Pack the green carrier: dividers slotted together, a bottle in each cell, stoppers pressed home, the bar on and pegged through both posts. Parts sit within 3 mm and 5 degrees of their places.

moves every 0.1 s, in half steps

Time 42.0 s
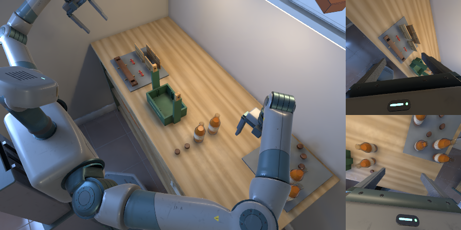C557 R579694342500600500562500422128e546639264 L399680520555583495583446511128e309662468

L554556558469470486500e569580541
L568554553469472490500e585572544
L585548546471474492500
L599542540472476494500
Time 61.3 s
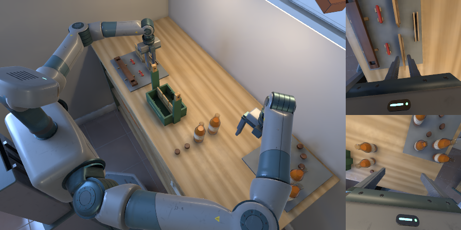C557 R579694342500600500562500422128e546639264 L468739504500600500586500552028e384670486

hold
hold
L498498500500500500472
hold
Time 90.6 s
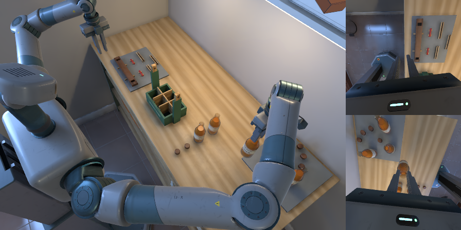C557 R582687350500600500415500447025e546632272 L406696486500600500578500563024e326656478

R408458603e498466580
R408458603e496466586
R408460603e491466588
R408462603e487464593
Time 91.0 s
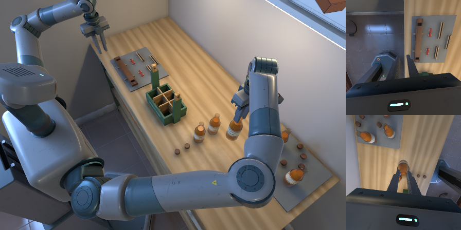C557 R566681368500600500415500447025e545626285 L406696486500600500578500563024e326656478

R410466606
R410470606
R410476608
R408484607
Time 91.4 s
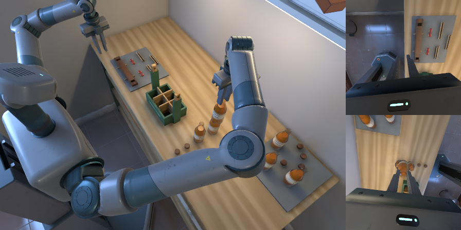C557 R553677385500600500415500447025e542621301 L406696486500600500578500563024e326656477

R408492607
R408496605500502500500e464486610
R408500605e458488611
R406502605e453492613
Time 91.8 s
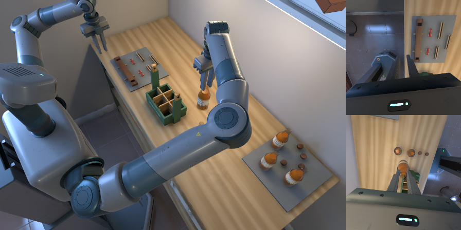C557 R535677406500600499415499448025e537618319 L406696486500600500578500563024e326656478

R406504605e449498613
R406506605e443502612
R406508603e437506612
R404508601e431510611
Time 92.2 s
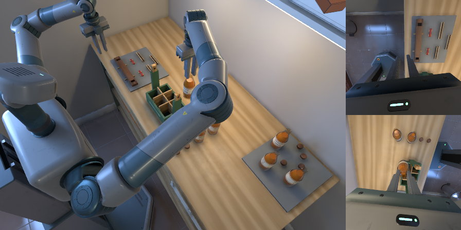C557 R521678422500600499414500448025e527618338 L406696486500600500578500563024e326656478

R402510599e426512609
R400514599
R400518597
R403526593
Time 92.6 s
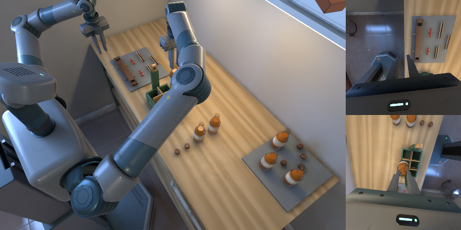C557 R504681440500600499414499448025e514620356 L406696486500600500578500563024e326656478

R409534585
R427548565
R451556542
R474554520
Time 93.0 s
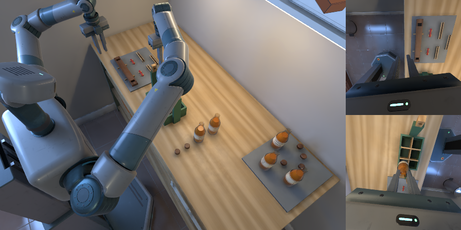C557 R490690454500600499414500448025e503626368 L406697486500600500578500563024e326656478

R492546503
R498528498
hold
hold
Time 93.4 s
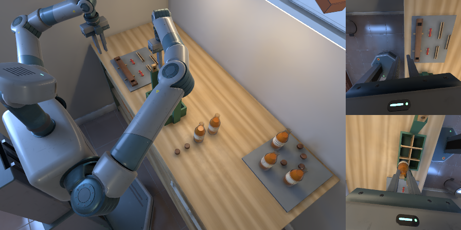C557 R490696454500600499415500448025e503630370 L406696486500600500578500563024e326656478

hold
hold
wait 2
R500496494
R503496492
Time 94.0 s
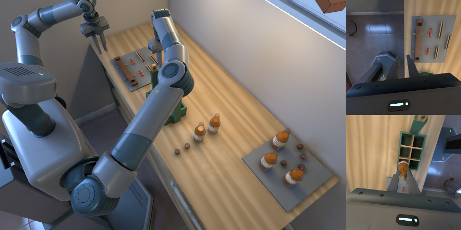C557 R490696454500600499415500448025e503630370 L406696486500600500578500563024e326656478

hold
hold
hold
hold
R498508496
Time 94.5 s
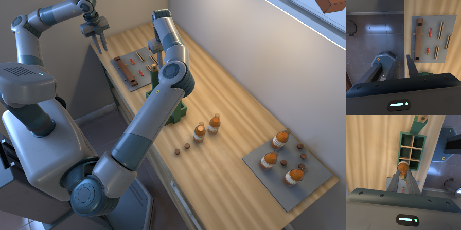C557 R490696454500600499414500448025e504630369 L406696486500600500578500563024e326656478

R498522496
R498538496
R498548496
R498562496
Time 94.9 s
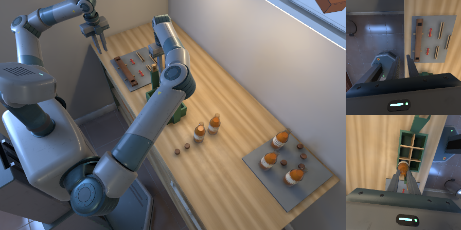C557 R490703454500600499415500448025e505632370 L406696486500600500578500563024e326656478

R500570496
R500572496
R498566494
R498552494
